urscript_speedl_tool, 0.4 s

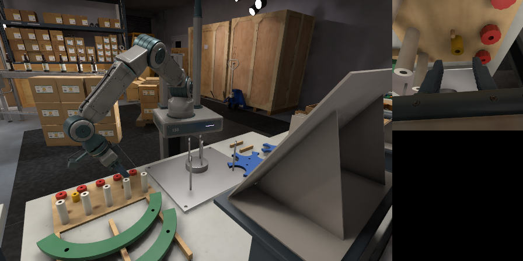R -260 404 618, 37 87 32, -65 0 76, 44. Base. Camera 470, 1 36 93, 100 -2 0

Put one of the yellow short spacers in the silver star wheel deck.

speedl(in_tool([0.001, 0.002, 0.004, 0.00, 0.00, 0.00]), a=5)
rq_move(154)
set_base([0.000, 0.000, 0.000])
